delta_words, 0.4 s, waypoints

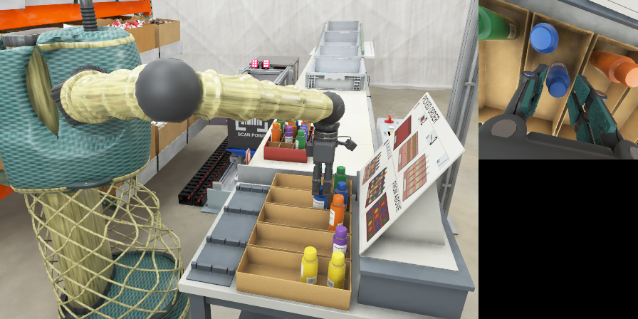R 226 519 956, 0 100 0, -26 0 -96, 42. Base. Camera 631, -1 41 91, 100 2 0

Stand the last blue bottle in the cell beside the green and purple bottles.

R left 1 down 5 tipaway 0 close 40 B500500500
